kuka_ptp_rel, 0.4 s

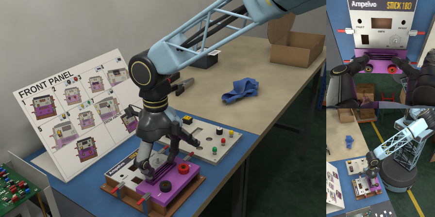R joints -46 62 -51 90 56 56 94, 780 183 87, 1 1 -100, -45 -89 -1, 61, tips 0 -43 175, 30 123 159, 0 41 177, -30 122 159. Torso joints 549. Camera 592 814 621, 23 -85 -48, -97 -22 -7

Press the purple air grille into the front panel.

PTP_REL {A1 -0.02, A2 -0.11, A3 -0.05, A4 0.10, A5 -0.01, A6 0.00, A7 -0.08}
GRIP(31.0)
SET_thumb({thumb_x 0.0, thumb_y 9.9, thumb_z -1.8})
SET_index({index_x 0.0, index_y -11.6, index_z 10.2})
SET_middle({middle_x 0.0, middle_y -16.3, middle_z -4.3})
SET_ring({ring_x 0.0, ring_y -12.0, ring_z 9.8})
